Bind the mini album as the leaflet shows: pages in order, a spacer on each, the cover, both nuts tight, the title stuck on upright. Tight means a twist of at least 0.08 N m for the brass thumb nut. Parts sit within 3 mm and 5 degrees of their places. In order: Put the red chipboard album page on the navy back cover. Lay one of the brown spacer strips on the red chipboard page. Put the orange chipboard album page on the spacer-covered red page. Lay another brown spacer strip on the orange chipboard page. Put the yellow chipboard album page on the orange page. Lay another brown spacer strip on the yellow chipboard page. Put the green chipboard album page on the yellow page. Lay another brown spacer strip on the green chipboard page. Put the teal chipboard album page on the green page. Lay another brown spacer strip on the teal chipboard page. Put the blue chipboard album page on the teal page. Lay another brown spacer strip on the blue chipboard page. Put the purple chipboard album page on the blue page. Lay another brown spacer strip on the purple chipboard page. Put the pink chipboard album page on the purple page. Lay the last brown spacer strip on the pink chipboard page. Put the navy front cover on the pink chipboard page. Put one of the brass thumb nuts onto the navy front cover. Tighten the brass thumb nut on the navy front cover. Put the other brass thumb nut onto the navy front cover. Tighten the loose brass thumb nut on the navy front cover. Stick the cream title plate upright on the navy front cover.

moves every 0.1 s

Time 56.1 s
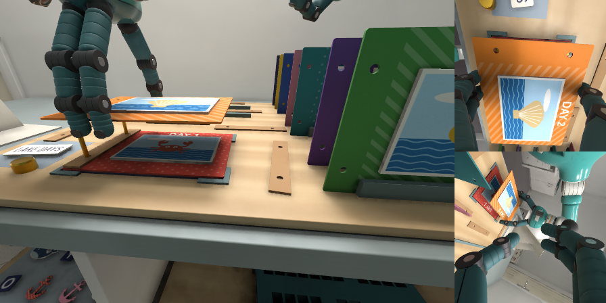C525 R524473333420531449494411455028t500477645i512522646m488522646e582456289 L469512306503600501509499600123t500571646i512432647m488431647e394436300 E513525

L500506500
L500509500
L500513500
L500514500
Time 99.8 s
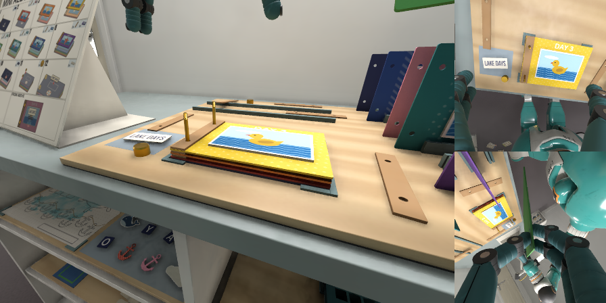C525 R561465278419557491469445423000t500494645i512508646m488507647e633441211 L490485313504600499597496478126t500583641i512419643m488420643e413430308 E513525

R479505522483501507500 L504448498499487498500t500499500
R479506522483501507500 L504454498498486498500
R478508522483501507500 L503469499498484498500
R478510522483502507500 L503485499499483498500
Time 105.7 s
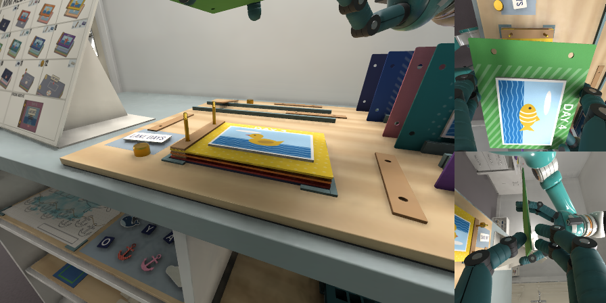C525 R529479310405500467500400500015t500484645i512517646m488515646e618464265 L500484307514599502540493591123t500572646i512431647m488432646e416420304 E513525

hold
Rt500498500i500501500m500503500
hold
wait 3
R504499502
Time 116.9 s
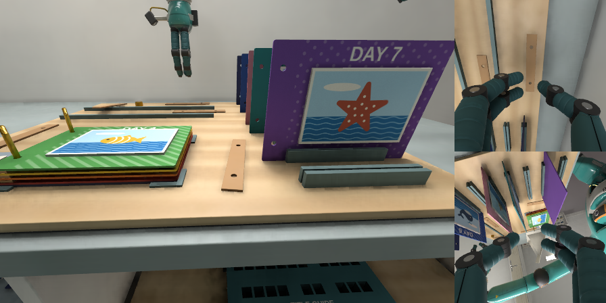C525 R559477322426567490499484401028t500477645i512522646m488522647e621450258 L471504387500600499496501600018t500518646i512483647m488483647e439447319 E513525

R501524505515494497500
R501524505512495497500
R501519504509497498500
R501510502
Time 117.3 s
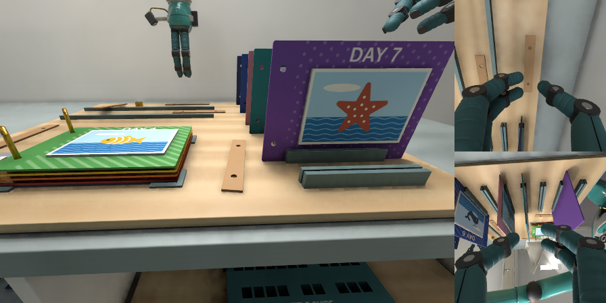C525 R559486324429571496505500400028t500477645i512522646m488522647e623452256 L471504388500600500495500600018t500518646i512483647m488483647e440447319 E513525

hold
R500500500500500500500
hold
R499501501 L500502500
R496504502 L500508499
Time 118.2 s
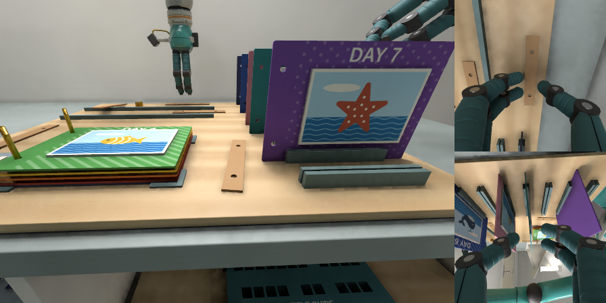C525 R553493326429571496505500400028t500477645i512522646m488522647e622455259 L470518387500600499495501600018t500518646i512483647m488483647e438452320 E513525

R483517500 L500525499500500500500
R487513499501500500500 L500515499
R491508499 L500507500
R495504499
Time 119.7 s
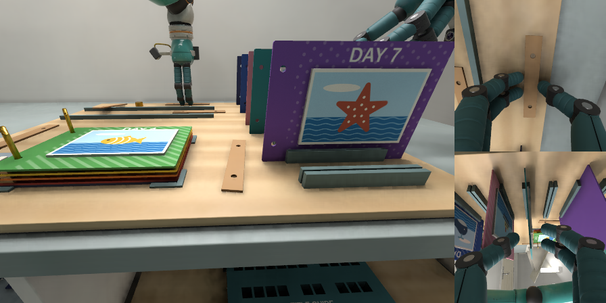C525 R548498325429571497505500400028t500477645i512522646m488522647e621458261 L470523387500600500495500600018t500518646i512483647m488483647e437455320 E513525

Lt500499500
hold
hold
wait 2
Rt500501500m500499500 Lt500498500i500502500m500502500
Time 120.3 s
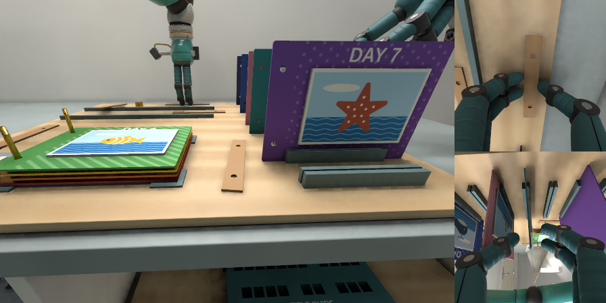C525 R548498325429571497505500400028t500477645i512522646m488522647e621458261 L470523387500600500495500600018t500518646i512483647m488483647e437455320 E513525

Rt500504500i500496500m500495500 Lt500495500i500505500m500505500
Rt500504500
Rt500504500m500495500 Lt500494500i500505500m500505500
Rt500504500i500496500m500495500 Lt500493499i500505500m500505500
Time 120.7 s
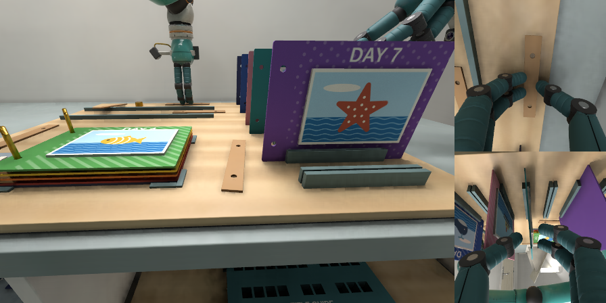C525 R548498325429571497505500400019t500482645i512518646m488517647e621458261 L470523387500600500495500600011t500516646i512488647m488488647e437455320 E513525

Rt500504500m500495500 Lt500493499i500505500m500505500
Rt500504500i500496500m500495500 Lt500498499i500506500m500506500
Rt500504500i500496500m500495500 Li500507499m500506499
Rt500504500i500496500m500495500 Lt500497499i500503498m500503498
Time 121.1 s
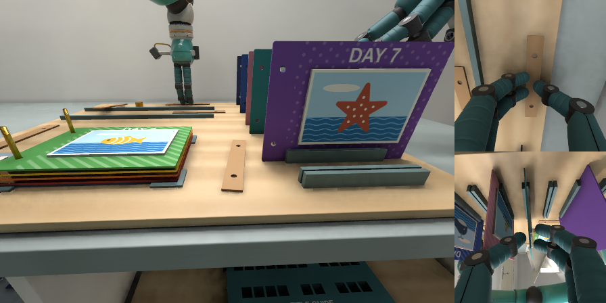C525 R548498325429571497505500400009t500487645i512514646m488511647e621458261 L471523387500600500495500600004t500513645i512491648m488491647e437455320 E513525

Rt500504500i500496500m500495500 Lt500493498i500505498m500505498
Rt500504500i500496500m500495500 Li500505498m500504498
Rt500504500i500496500m500495500
Rt500504500i500496500
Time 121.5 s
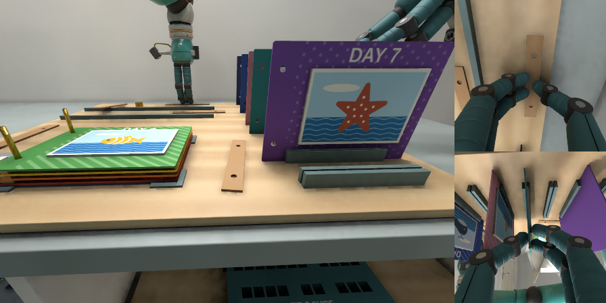C525 R548498325429571497505500400001t500490646i512509646m488507647e621458261 L470523387500600500495500600003t500511646i512491647m488492647e437455320 E513525

Rt500499500i500496500m500500499
Rt500503499i500499500m500496499
Rt500513493i500492496m500489495
Rt500523487i500485492m500482491
Rt500527484i500481490m500479488
Rt500525485
R501497501 L500502500
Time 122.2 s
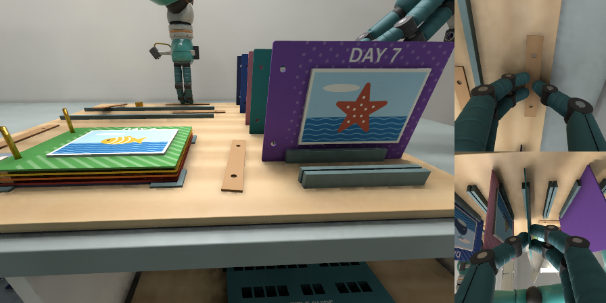C525 R548498325429571496505500400000t500492645i512507646m488505647e621458261 L470523387500600500495500600003t500511646i512491647m488492647e437455320 E513525

R501491501 L500501500
R501480501 L500494500
R500469501 L500484500
R500460500 L500471501
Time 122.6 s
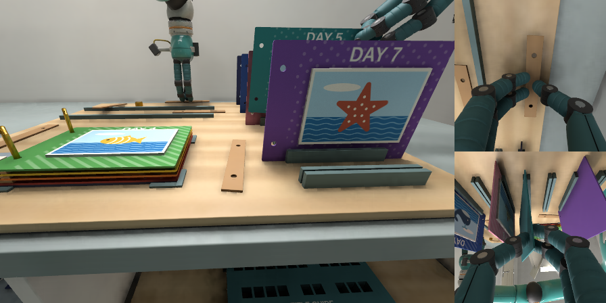C525 R548490326429571497505501400000t500493644i512507646m488504646e620455261 L470520387500600499495501600003t500511646i512492647m488492647e437453320 E513525

R500454500499500500500e494479502 L500462500
R500452501e493476502 L500464500
R499452500e492480504 L500473500
R499460500500500500500 L501485500
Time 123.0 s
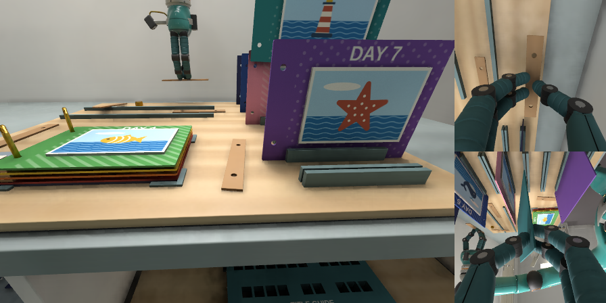C525 R548469326429571496505500400000t500493644i512507646m488504646e618445262 L470505387500600500495500600003t500511646i512492647m488492647e438447319 E513525

R500472500
R500484500
R500494500 L500500500
hold
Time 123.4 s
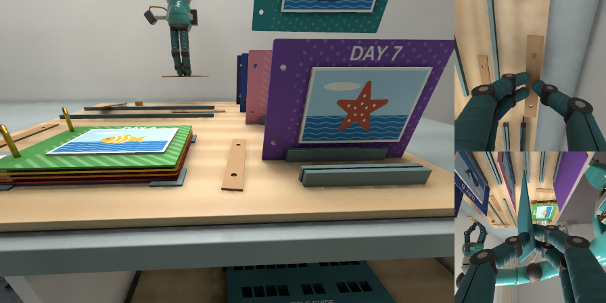C525 R548461326429571496505500400000t500493644i512507646m488504646e616442263 L470504387500600500495500600003t500511646i512492647m488492647e439446319 E513525

hold
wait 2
B500500503
B499500515
B498499532
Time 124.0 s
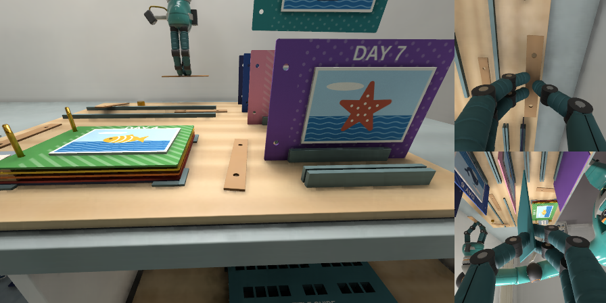C525 R548461326429570496505500400000t500493644i512507646m488504646e616442262 L471504387500600500495500600003t500511646i512492647m488492647e439446319 E513525

B498499544
B498499544
B498499533
hold
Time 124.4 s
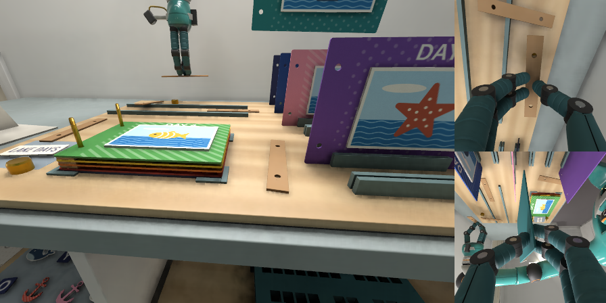C525 R548461326429571496505500400000t500493644i512507646m488504646e616442262 L470504387500600500495500600003t500511646i512492647m488492647e439446319 E513525

hold
hold
hold
hold
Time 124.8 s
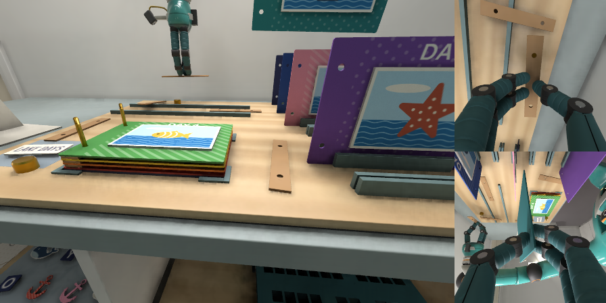C525 R548461326429571496505500400000t500493644i512507646m488504646e616442262 L471504387500600500495500600003t500511646i512492647m488492647e439446319 E513525

R500500500
hold
hold
L500500499
L499500495500504500500
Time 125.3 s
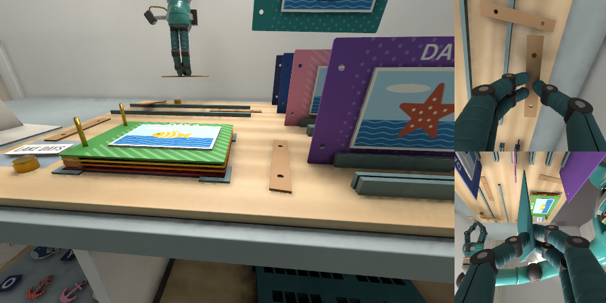C525 R548461326429571496505500400000t500493644i512507646m488504646e616442263 L471504387500600500495500600003t500511646i512492647m488492647e438446319 E513525

L497500489500508500500
L496500481500512500500
L495499476500516500500
L494499473500518500500
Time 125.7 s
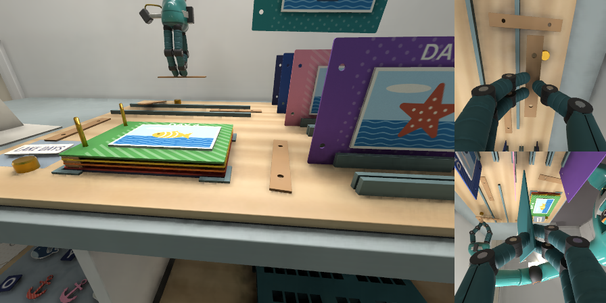C525 R548461326429571496505500400000t500493644i512507646m488504646e616442263 L469504379500600500513500599003t500511646i512492647m488492647e427442317 E513525

L494500472499518499500
Ri500481490m500480490 L494500472499518499500
L494500473500518500500
L494500473500518500500
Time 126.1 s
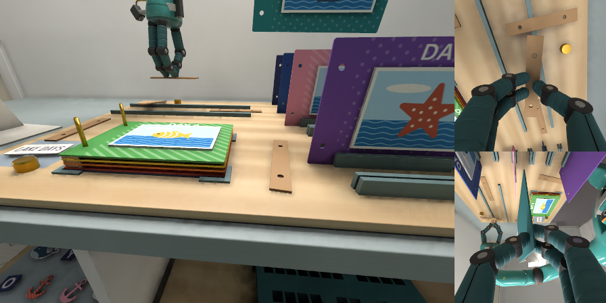C525 R548461326429571496505500400000t500493644i512507646m488504646e616442263 L466504367500600500539500592003t500511646i512492647m488492647e414440312 E513525

L494499472499518500500
L494499473499518500500
L494500473499518500500
L494500473499518500500e482494488
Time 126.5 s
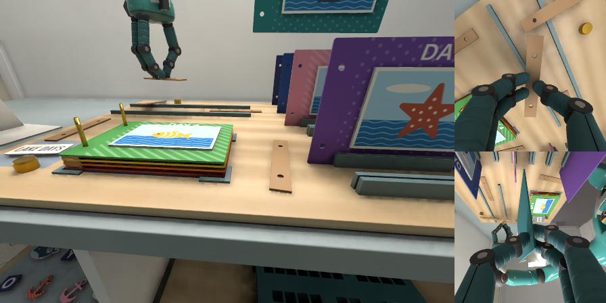C525 R548461326429571496505500400000t500493644i512507646m488504647e616442263 L463503355500600500563500578003t500511646i512492647m488492647e405438308 E513525

L494500473500518500500
L495500473500517500500
L494500473499518500500
L494499473499518500500
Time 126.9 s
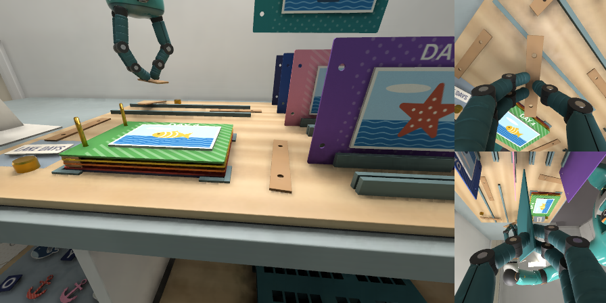C525 R548461326429571496505500400000t500493644i512507646m488504647e616442263 L461503344500600500581500558003t500511646i512492647m488492647e398437303 E513525

L494500472499518500500
L494500472500518500500
L494500473500518500500
L494499473499518500500
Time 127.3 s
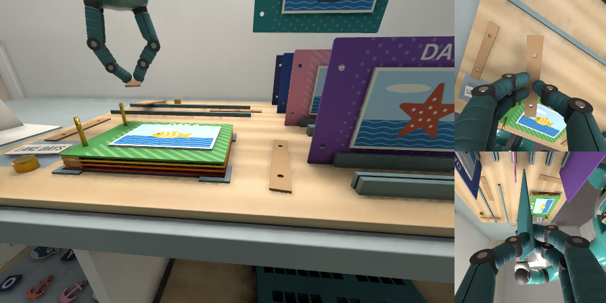C525 R548461326429571496505500400000t500493644i512507646m488504647e616442263 L458503332500600501594500534003t500511646i512492647m488492647e391437297 E513525

L494500473499518500500
L494500473499518500500
L495500473500517500500
L495500474500517500500
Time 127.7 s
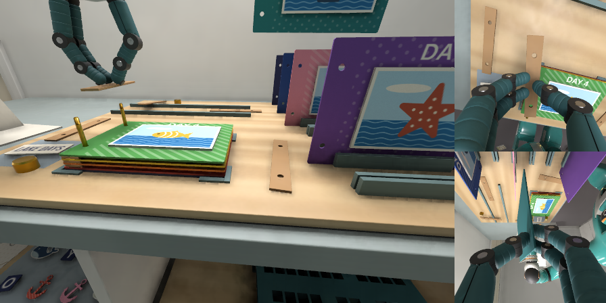C525 R548461326429571496505500400000t500493644i512507646m488504647e616442263 L455503320500600500600500508003t500511646i512492647m488492647e385438292 E513525

L495501477499515500500
Rt500523487m500480489 L496504484499510500500
L498506492500505500500
L500506497500502500500
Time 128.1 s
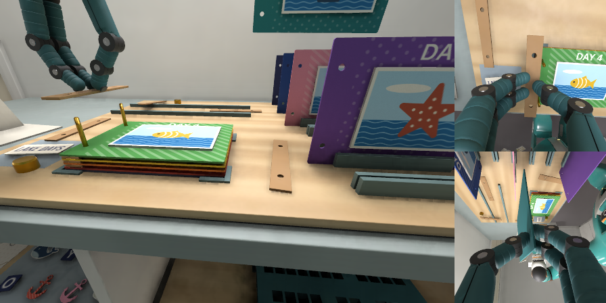C525 R548461326429571496505500400000t500493644i512507646m488504647e616442263 L454504313500600500600500492003t500511646i512492647m488492647e382438289 E513525

L500505499e501498500
L500503500
hold
hold
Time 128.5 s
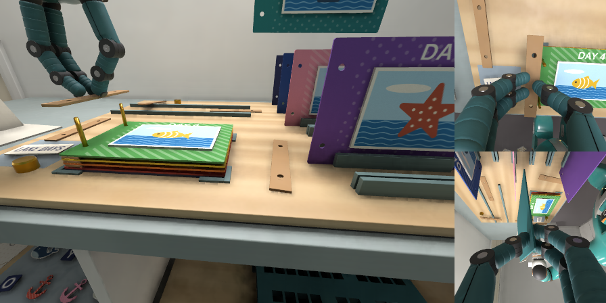C525 R548461326429571496505500400000t500493645i512507646m488504647e616442263 L454506312500600500600500491003t500511646i512492647m488492647e382438289 E513525

L504502495
L509503490
L510503489
L508503491
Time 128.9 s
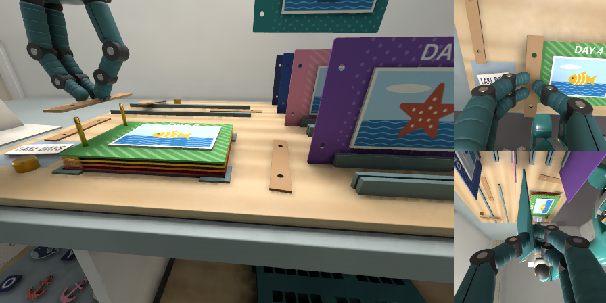C525 R548461326429571496505500400000t500493645i512507646m488504647e616442263 L456507309500600500600500491003t500511646i512492647m488492647e384438291 E513525

L504503495500500499500
L502503498
L500504500
L500506500
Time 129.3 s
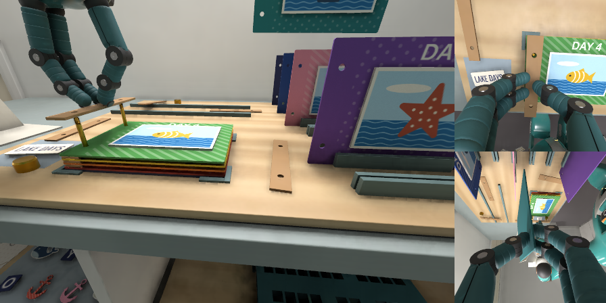C525 R548461326429571496505500400000t500493645i512507646m488504647e616442263 L458508308501600500600499491003t500511646i512492647m488492647e385438292 E513525

L500508500
L500509500
L500506500
hold
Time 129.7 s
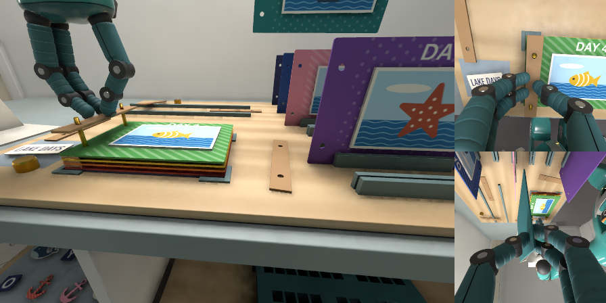C525 R548461326429571496505500400000t500493645i512507646m488504647e616442263 L458512308501600500600499491003t500511646i512492647m488492647e385439292 E513525

hold
L500507500
L500513500
L500513500
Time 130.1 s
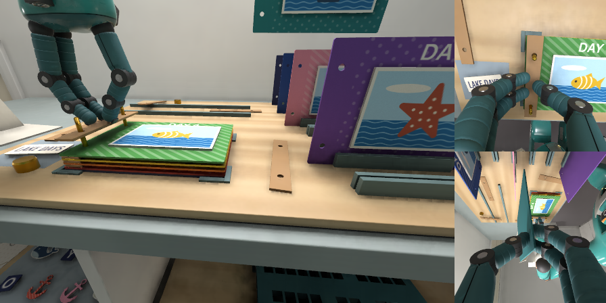C525 R548461326429571496505500400000t500493645i512507646m488504647e616442263 L458514308501600500600499491003t500511646i512492647m488492647e385440293 E513525

L500510500
hold
L500502500
hold
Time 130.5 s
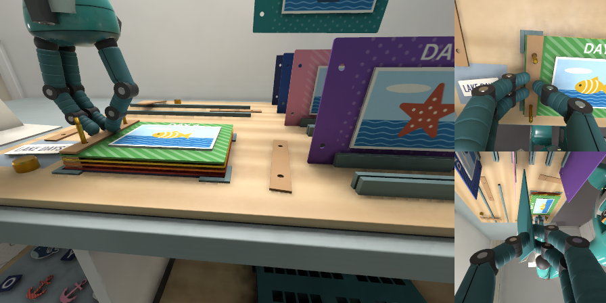C525 R548461326429571496505500400000t500493645i512507646m488504647e616442263 L458517308501600500600499491003t500511646i512492647m488492647e385441294 E513525

hold
hold
hold
hold
R497501499496501500500 Lt500496499i500502499m500502499
